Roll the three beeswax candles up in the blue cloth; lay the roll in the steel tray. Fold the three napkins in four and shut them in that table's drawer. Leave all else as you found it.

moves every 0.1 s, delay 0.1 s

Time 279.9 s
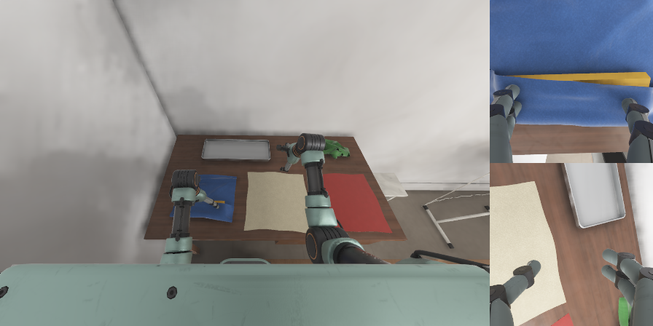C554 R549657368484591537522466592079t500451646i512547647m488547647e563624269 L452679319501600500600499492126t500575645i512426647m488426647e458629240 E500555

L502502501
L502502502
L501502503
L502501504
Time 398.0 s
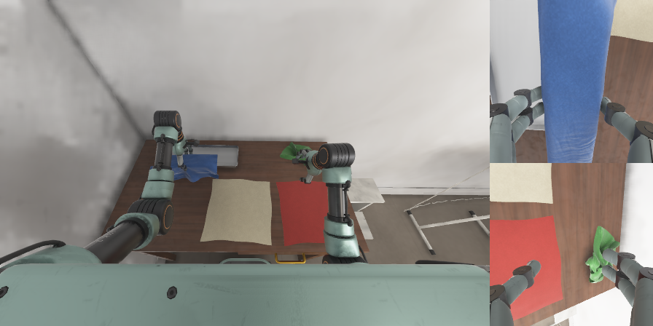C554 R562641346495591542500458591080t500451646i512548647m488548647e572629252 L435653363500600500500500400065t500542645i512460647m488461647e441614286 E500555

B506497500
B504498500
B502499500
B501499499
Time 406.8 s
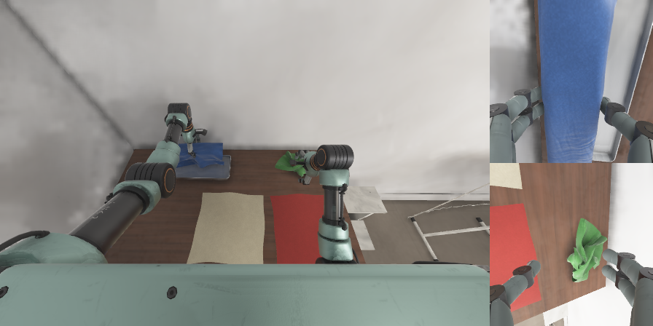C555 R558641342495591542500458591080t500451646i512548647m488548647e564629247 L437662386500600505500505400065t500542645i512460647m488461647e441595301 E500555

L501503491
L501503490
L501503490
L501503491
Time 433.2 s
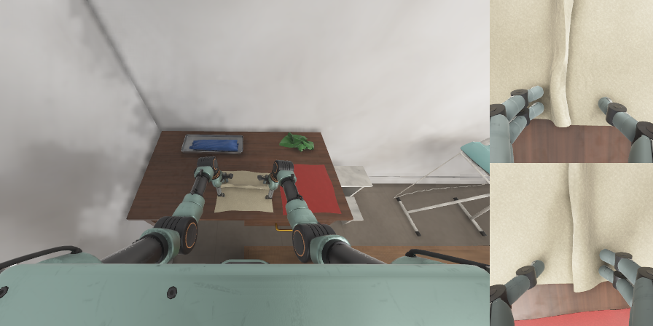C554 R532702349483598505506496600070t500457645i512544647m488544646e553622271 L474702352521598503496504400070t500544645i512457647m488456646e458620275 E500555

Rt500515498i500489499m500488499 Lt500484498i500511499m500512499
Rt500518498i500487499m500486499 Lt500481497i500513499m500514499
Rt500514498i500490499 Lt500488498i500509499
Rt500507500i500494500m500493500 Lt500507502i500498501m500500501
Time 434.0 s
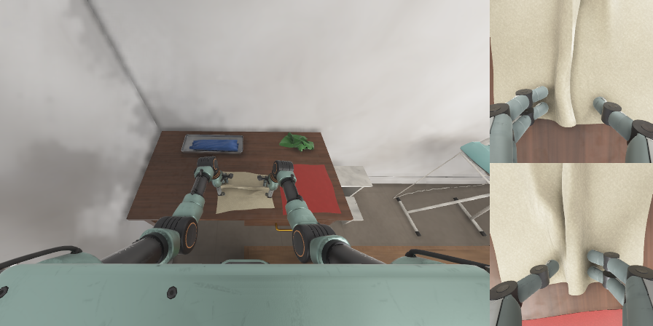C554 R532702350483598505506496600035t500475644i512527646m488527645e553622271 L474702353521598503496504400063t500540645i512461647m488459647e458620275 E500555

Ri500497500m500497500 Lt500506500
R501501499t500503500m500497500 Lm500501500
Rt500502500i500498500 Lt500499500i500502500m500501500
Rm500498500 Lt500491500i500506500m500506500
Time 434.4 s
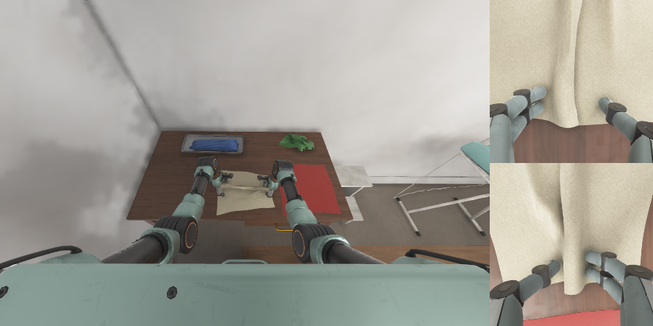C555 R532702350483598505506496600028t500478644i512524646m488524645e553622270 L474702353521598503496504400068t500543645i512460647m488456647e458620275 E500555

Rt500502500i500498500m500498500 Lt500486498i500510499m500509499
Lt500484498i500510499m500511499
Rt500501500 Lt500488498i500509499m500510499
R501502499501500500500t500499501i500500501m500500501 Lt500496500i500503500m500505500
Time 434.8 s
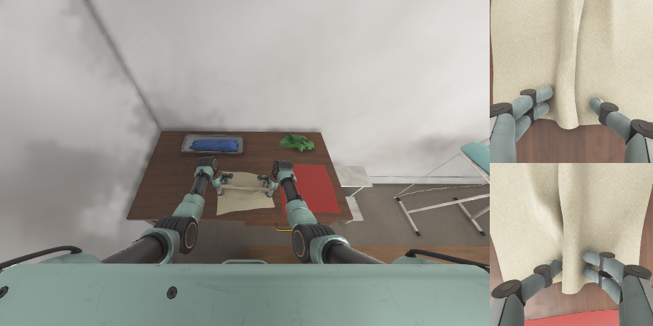C555 R532702349483598505506496600026t500480644i512523646m488522645e553622270 L474702353521598503496504400043t500528644i512470646m488465646e458620275 E500555

R501503499502500501500t500495501i500502501m500502501 L502501498501500500500t500507501i500494500m500498500
R501503498502501501500t500493501i500503501m500504501 Lt500515502i500488501m500492501
R501504498t500493501i500503500 Lt500514502i500488501m500491501
Rt500492501 Lt500512501
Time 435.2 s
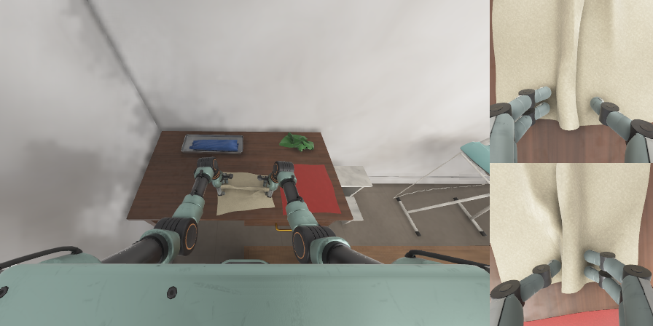C554 R532702350483598508506493600031t500477644i512525647m488525646e553623270 L474702353521598504496505400059t500538645i512462646m488461647e458620275 E500555

Rt500491502i500502500m500502500 Lt500509500
Rt500489502i500503500m500504500 L501502499t500507500
Rt500489502 Lt500505500
R501505496t500488502
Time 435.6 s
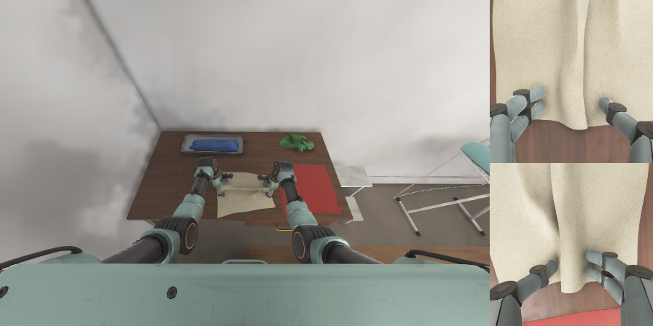C554 R532702350483598508506493600039t500472645i512528646m488529646e553623270 L474702353521598504496505400069t500545645i512459647m488458647e458620275 E500555

Rt500488502i500503500m500502500
Rt500487502i500503500m500503500 Lt500501500
R501505496t500487501i500503500 Lt500498500i500502500m500502500
Rt500485501i500504500m500504500 Lt500493500i500506500m500505500
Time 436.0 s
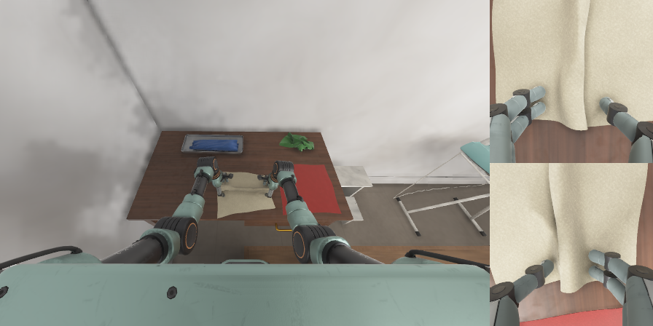C554 R532701350483598507506494600049t500465645i512531647m488531646e553623270 L474702353521598504496505400068t500545645i512460647m488459647e458620275 E500555

Lt500488499i500509499m500509499
R502505497499499500500t500487500i500505500m500505500 Lt500490499
Rt500488500i500505500m500505500 Lt500496500i500503500m500504500
Rt500489500i500506500m500506500 Lt500501501
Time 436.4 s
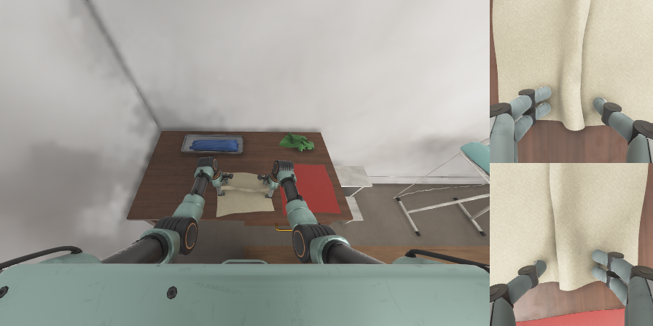C554 R532702350482598506506495600064t500455645i512536646m488536646e553622271 L474702353521598504496505400052t500536645i512467646m488466646e458620275 E500555

R502505497500500500500t500490500i500506500m500506500 Lt500501501
Rt500491500i500505500m500505500 Li500501500
Rt500491499i500506500m500506500 Lm500501500
R501505497500500500500t500493500
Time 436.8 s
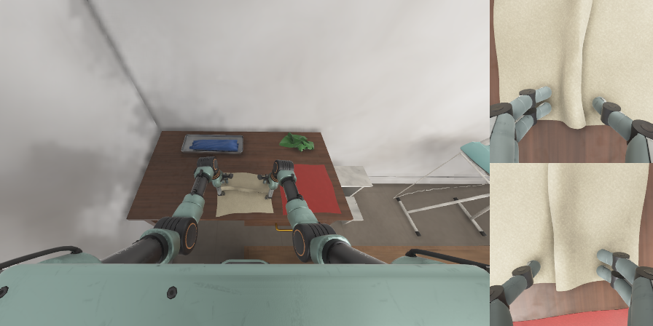C554 R532702350482598506506495600078t500448645i512543647m488543646e553622271 L474702353521598504496505400052t500536645i512467646m488466647e458620275 E500555

Rt500493500i500505500m500505500
R502504498500500500500t500495500 Lt500500501
Ri500504500m500504500 Lt500500501
R502504497500500500500t500496500i500504500m500504500 Lt500501500i500499500m500499500
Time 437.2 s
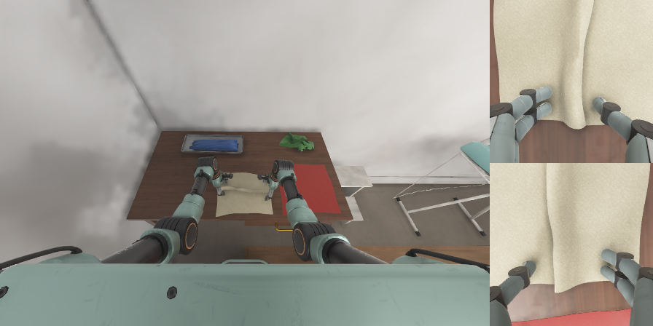C554 R532702350482598505506496600085t500445645i512547647m488547646e554622272 L474702353521598504496505400052t500536646i512467646m488467647e458620275 E500555

Rt500497500 Li500498500
R501505498t500496500i500505500m500505500 Lt500509500i500489500m500489500
R501505498500500500500t500498500i500503500m500503500 L501502500t500502500i500497500m500497500
R501504498t500495500i500505500m500505500 L501502501t500511500i500491500m500491500
Rt500497500i500502500m500502500 L501502501t500506500i500498500m500498500
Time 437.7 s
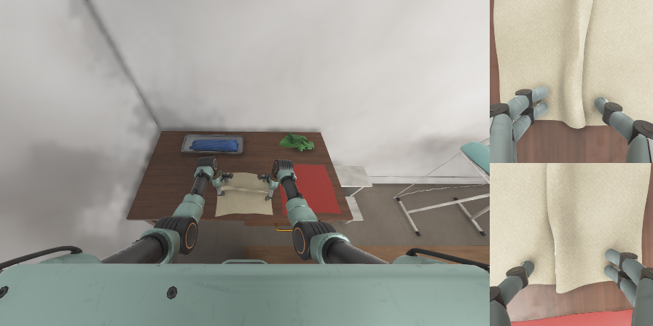C554 R532702351482598504505497600091t500443645i512552647m488551647e553621273 L474702353521598504496505400061t500539645i512461646m488461647e458620276 E500555

Rt500493500i500505500m500507500 L501502501t500515500i500490500m500490500
R502505497t500497500i500502500m500503500 L501502501t500509500i500498500m500498500
R502505497500500500500t500492500i500506500m500506500 L501502501t500516499i500491500m500491500
Rt500496500i500503500m500502500 L502502501500500500500t500510499i500496500m500497499
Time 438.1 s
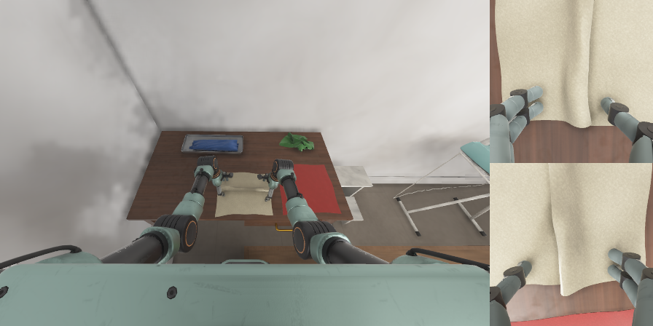C554 R532702351482598504505497600100t500439645i512555647m488556647e554621273 L474702354521598504496505400078t500550645i512455647m488455647e458619277 E500555

Rt500492499i500507500m500507500 L502501502t500515499i500490500m500491500
R501504498t500497500i500502500m500504500 L502501503t500501500i500497500m500496500
Rt500493499i500506500m500509500 L501501503t500501501i500492500m500490500
Rt500497500i500502500m500505500 L501501502499500500500t500494501i500498500m500496500
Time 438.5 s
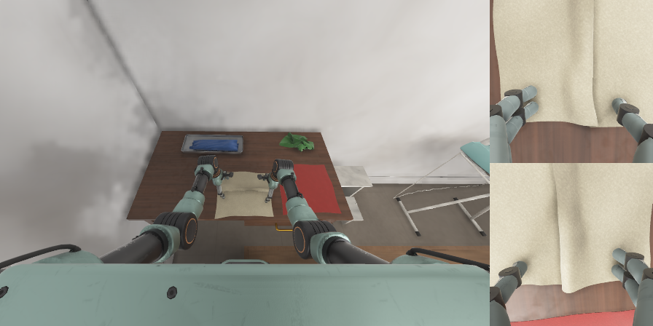C554 R532702351482598504505497600114t500432645i512561647m488563647e554621273 L474702355521598503496504400097t500561645i512447647m488447647e458618279 E500555

R502504498t500494499i500507500m500509499 L501501502t500500501i500493500m500491500
L501501502m500495500
R502504499500500500500t500498500m500505499 L501501502t500502500
R501504499t500501501m500500501 L501501502t500501500
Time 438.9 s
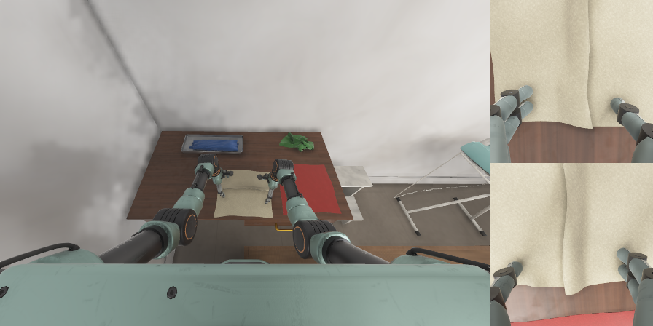C554 R532702351482598503505498600126t500426644i512568647m488572646e554621273 L474702357521598502496503400104t500561645i512441647m488440647e458617281 E500555

Rt500503502m500498501 Lm500500499
Rt500504502m500496501 L501501501
Rt500508503i500498501
Rt500515504i500493502m500492503 Lt500499500
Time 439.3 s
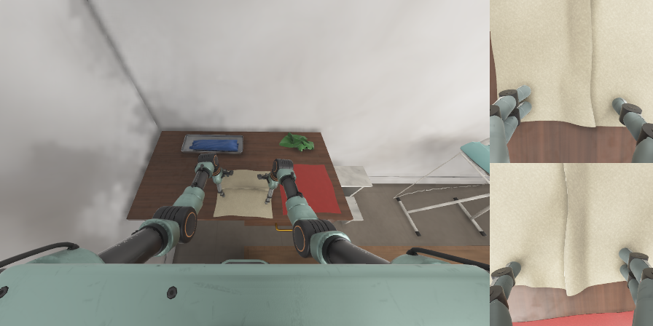C554 R532702351482598503505498600126t500426644i512568647m488571646e554621274 L474702357521598502496503400105t500562645i512440647m488440646e457616282 E500555

Rt500521505i500487503m500487504
R502505499t500522504i500487502m500486504 Lt500498500
hold
hold
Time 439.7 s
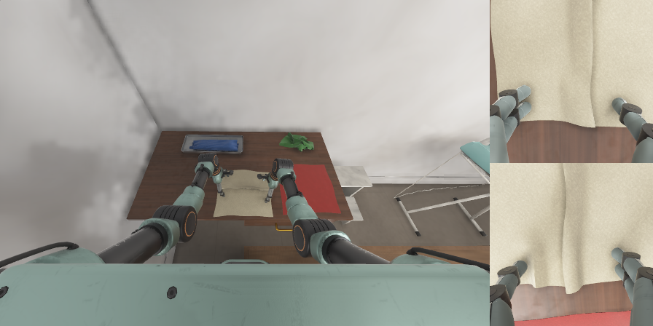C554 R532702351482598503505498600107t500436647i512556650m488564649e554621274 L474702358521598502496503400104t500561645i512440647m488440646e458616283 E500555

Rm500492501
Rt500513501i500498500m500491501
Ri500498499m500491500
R502505498t500508500i500500499m500495500 L502498500t500499501
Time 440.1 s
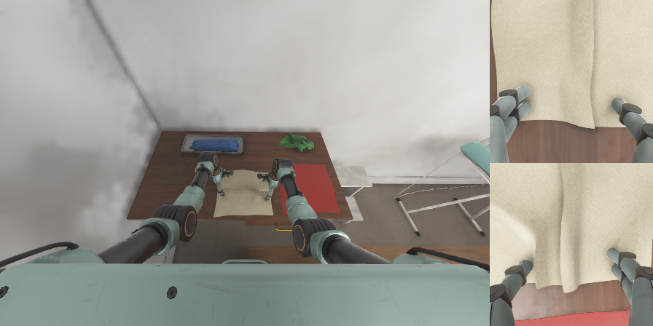C554 R532702351482598503505498600098t500441648i512553650m488560649e554621274 L474702358521598502496503400104t500561645i512440647m488440646e458616283 E500555

R502500498t500505499i500503498m500497499 L502494500
R502497498t500502499m500499499 L502492499
R502494498i500502499 L501492498t500499500i500501500m500503501
R501495498t500506500i500495500m500495500 L501494497t500491500i500509500m500512501
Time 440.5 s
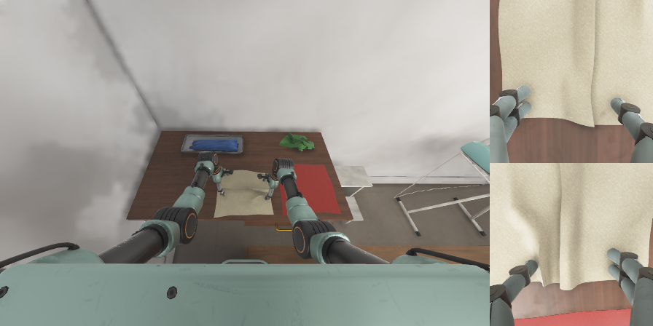C555 R532700350482598503505498600093t500446647i512555648m488557648e553622271 L474699357521598502496503400103t500560646i512440647m488440646e458617279 E500555

R501497498t500502499i500498499m500499499 Lt500489500i500511500m500513501
Rt500509499i500491499m500492499 Li500511500m500512500
Rt500507499i500491499m500492499 Lt500494500i500511500m500511500
R501500500i500489499m500490499 L501500499t500496500i500511500m500511500
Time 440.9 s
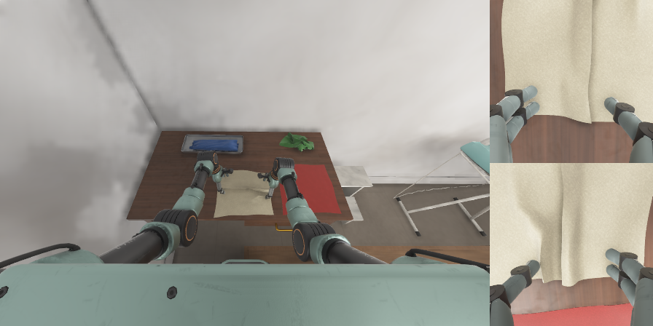C555 R532699350482598503505497600077t500454646i512547647m488550647e553622271 L474698357521598503496503400079t500550646i512453647m488455647e458618279 E500555

R501500499t500505500i500488500m500489500 L501500499t500495500i500512500m500512500
Rt500504500i500488500m500488500 Lt500493500i500512500m500512500
Rt500505500i500488500m500488500 Lt500492500i500511500m500505500
Rt500509500i500488500m500488500 Lt500491500i500505500m500505500
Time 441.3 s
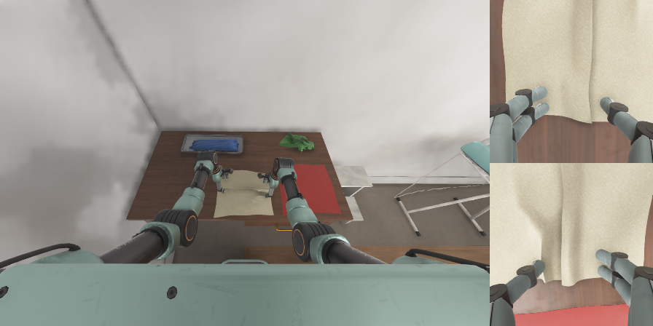C555 R532699350482598503505497600061t500459646i512535647m488538647e553622271 L474698357521598502496503400061t500544646i512465647m488467647e458618279 E500555

Rt500511500i500495500m500489500 Lt500489500i500504500
Rt500512500i500495500m500495500 Lt500498499i500503499m500504499
Rt500505500m500495500 Lt500498500i500502500m500502500
Rt500502500i500499500m500499500 Lt500497499i500502499m500502499
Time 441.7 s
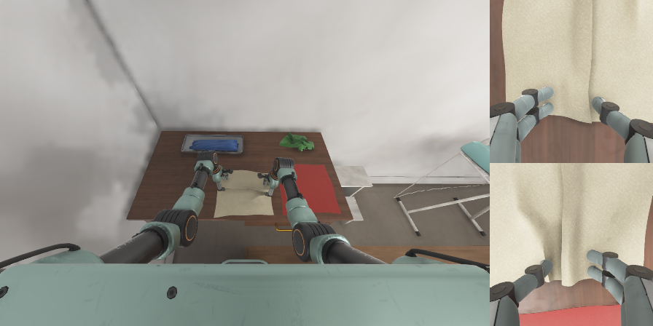C555 R532699350482598503505497600038t500471646i512526647m488527647e553622271 L474698357521598502496503400048t500536646i512471646m488471647e458618279 E500555

Rt500507498i500494499m500493499 Lt500489498i500506499m500506499
Rt500502500i500499500m500499500 Lt500496500i500499500m500499500
Rt500505499i500497499m500496499 Li500498500m500498500
Rt500499500i500502500m500501500 Li500497501
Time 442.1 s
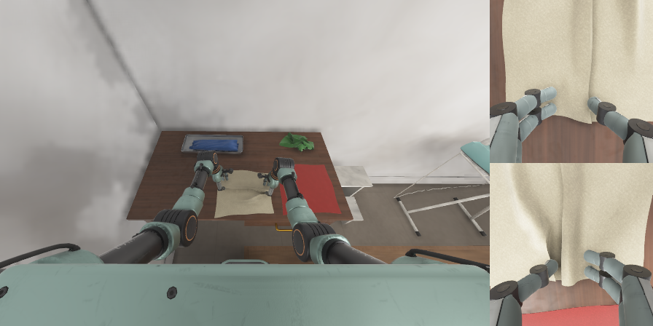C555 R532699350482598504505497600032t500474645i512523646m488524646e553622271 L474698357521598502496503400039t500529645i512473646m488473646e458618279 E500555

Rt500499500
hold
hold
hold
R501500498t500504500i500496500m500497500 L501500496t500499500i500501500
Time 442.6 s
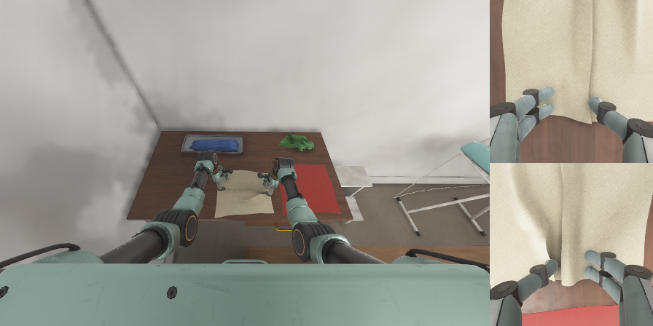C555 R532699350482598504505497600033t500474645i512525646m488524646e553622271 L474698357521598503496503400043t500531646i512470647m488470646e458618279 E500555

R501500497501500500500t500503500i500498500 L501500493t500494499i500504499m500503500
R501499496 L502500491501500500500t500499500i500502500m500502501
R501499495501500501500t500503500i500498500m500497500 L502499491t500495499i500505499m500504500
R501499495501500501500t500509497i500493498m500493498 L501500490501500499500t500502500i500499500m500501500
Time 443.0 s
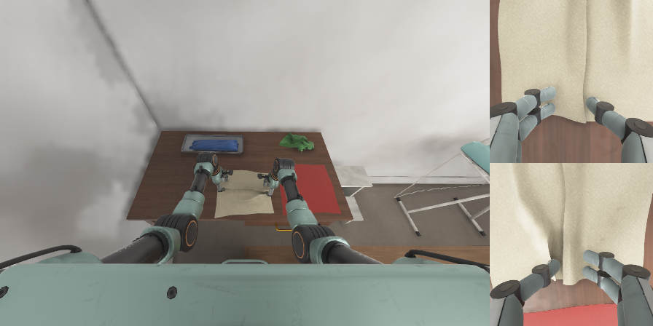C555 R532698349482598505505496600026t500478645i512522646m488521646e553623269 L474697354521598504496505400036t500527645i512474646m488473647e459620275 E500555

R502499495502501500500t500501500i500499500m500499500 L501500490i500499500m500499500
R501499496t500498501i500500501m500502501 L501500490500499500500m500499500
R501499496501500501500m500503501 L501500492501499500500
R501499497502500501500 L501500494
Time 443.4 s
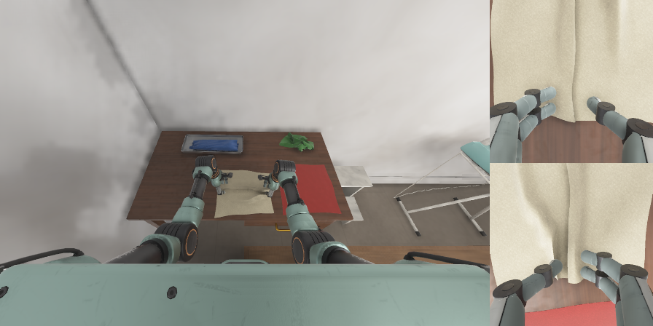C555 R532697348482598507506494600025t500479645i512521646m488520646e553624266 L474697350522597505497506400039t500529645i512473646m488472647e459622270 E500555

L502501496501500499500
R501503498 L502502498
R501505499 L501504499
R501507499 L501506499
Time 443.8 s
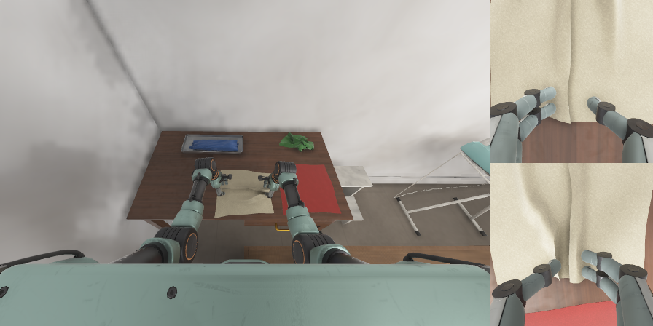C554 R532698347481598508506493600026t500478645i512521647m488521646e553624265 L474698350523597506497506400039t500529645i512473646m488472647e459623269 E500555

R501508500 L501508499
R502508499 L501508499
R502507499 L501507499
hold
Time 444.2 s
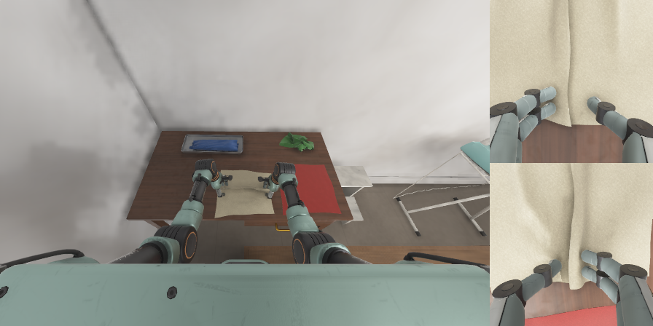C554 R532701347481598508506493600025t500478645i512521647m488521646e553624265 L474701350523597505497506400039t500529645i512473646m488472647e458623270 E500555

hold
R501501499
L501501499
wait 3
R501502499 L501502499500500501500
R501503499 L502502499
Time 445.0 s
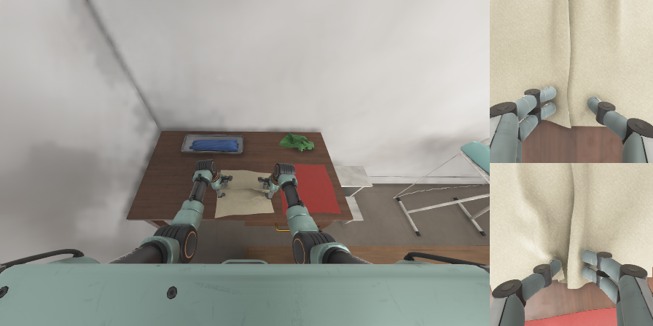C555 R532701347481598508506493600025t500478645i512521647m488521646e553624265 L474701350523597505497506400039t500529645i512473646m488472647e458623270 E500555

R501503499 L502502499
R501503500 L502503499
L502503499
R501503499t500502500i500498500m500499500 Lm500501500
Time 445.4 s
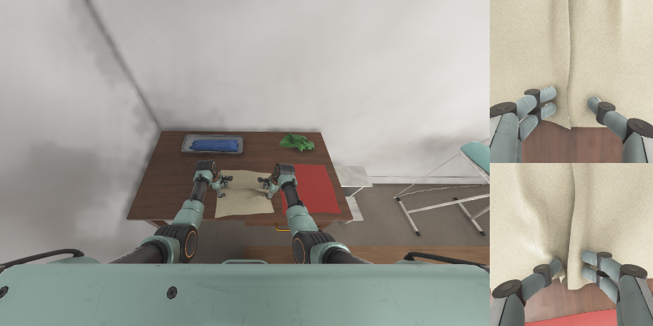C554 R532702348481598508506493600026t500478645i512521647m488521646e553624266 L474702350522597505497506400039t500529645i512473646m488472647e458622271 E500555

R501503500501500501500t500508497i500493498m500494498 L502503499t500495499i500504499m500504499
Rt500514495i500489496m500489497 Lt500490498i500507498m500508498
R501503500t500515494i500488496m500488496 Lt500485496i500511497m500511497
R501502499t500510497m500492498 L501502500501500500500t500489497i500509498m500509498
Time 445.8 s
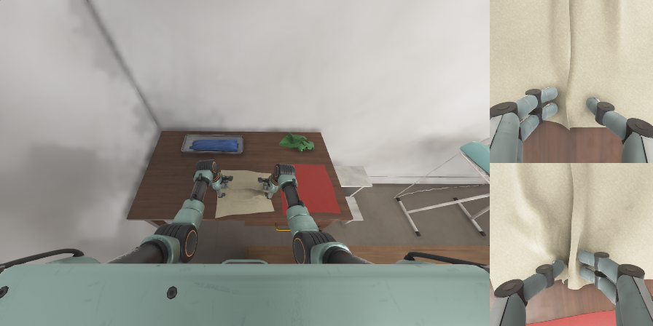C554 R532702348481598509506492599008t500488642i512513644m488514644e553624266 L474702350522597505497506400029t500523644i512477645m488477645e458622271 E500555

R501502498501500500500t500501501i500498500m500498500 L501502499t500489497i500510498m500510498
R501502498t500496503i500502502m500501502 L501501498501500500500t500495500i500505500m500506500
R500503499501501500500t500497503i500501502 L501501497501500500500t500494499i500506499m500507499
R500503499501501500500t500500501i500499501m500499501 L502501498501500500500t500497500i500504500m500504500
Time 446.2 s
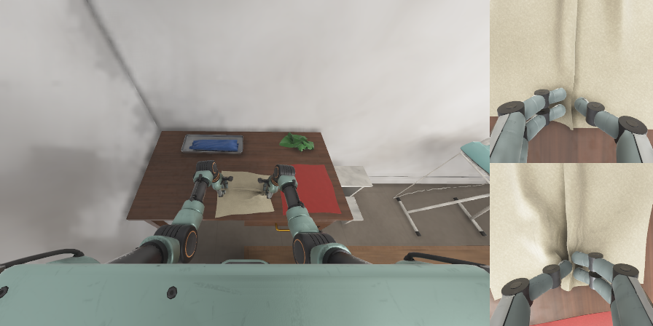C554 R532702348481598510506491599002t500491642i512510644m488509644e553624265 L474702350522597506497507400007t500511641i512487643m488487644e458623270 E500555

R501503498501500500500t500504499i500496499m500498500 L502501499502500500500t500495499i500505499m500505499
R501504498501500500500t500506498i500494498m500496499 L502502500502499500500t500500501i500501501m500501501
R501504498501500500500t500507497i500494498m500494498 L502502500502499500500t500503503i500499502m500499502
Rt500508497i500494498m500493498 L502503499t500502502i500499502m500499502
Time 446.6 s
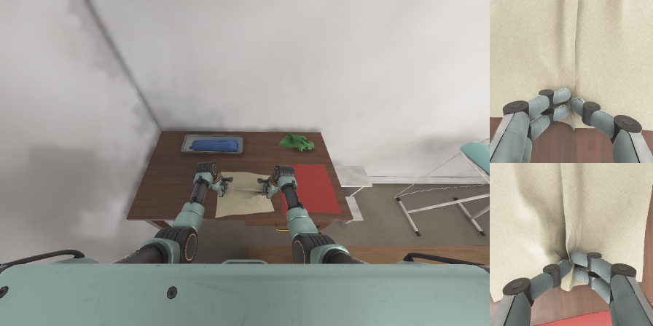C554 R532702348481597513507489599000t500492642i512507644m488509644e553625264 L474702350522597510498510401001t500509642i512490644m488492643e459623268 E500555

R501503499501500500500t500509496i500494498m500492498 L502503499501500500500t500499500i500502500m500501501
Lt500495499i500505499m500503500
Rt500509496i500493497 L501503498t500494498i500506498m500504499
L501503498500500500500t500493498i500506498m500505499
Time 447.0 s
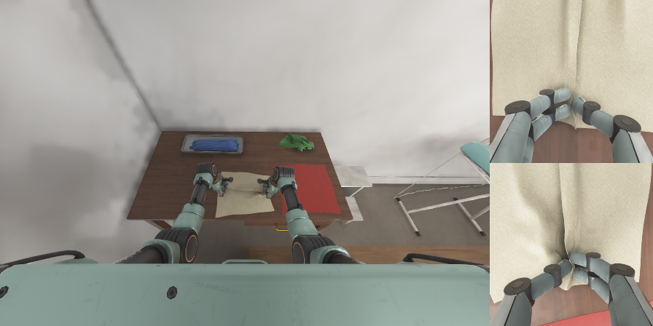C554 R532702348482597514507487599000t500493643i512507644m488508644e553625264 L474702350522597511498512401000t500507642i512492644m488493643e459623268 E500555

Rm500492498 Lt500493497i500507498m500507498
Rt500510496 Lt500493497
R501504498
Ri500493497m500492497 Lt500492496i500505498m500507498
Lm500508498
Rt500510495
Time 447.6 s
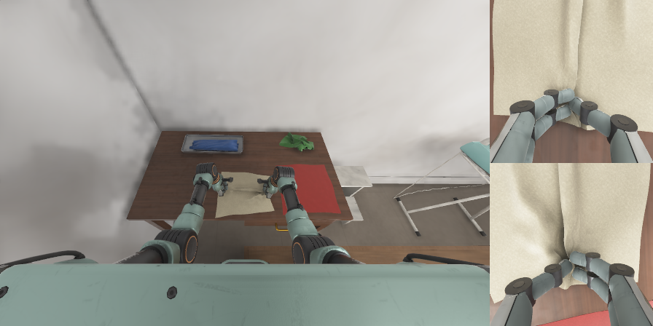C554 R532702348482597514507487599000t500493643i512506644m488508645e552625263 L474702350522597512498512401000t500506642i512496643m488494644e459624267 E500555

R502503498 Li500505498
hold
Rm500491497 L502504497t500491496i500505498
hold
L502503497
R501500499498500501500 L502501498498500499500i500505498m500508497
R501497499497500501500i500492497 L501497498496501499500
R502494500496500501500t500509496i500493498m500493497 L501494499496501499500i500505498
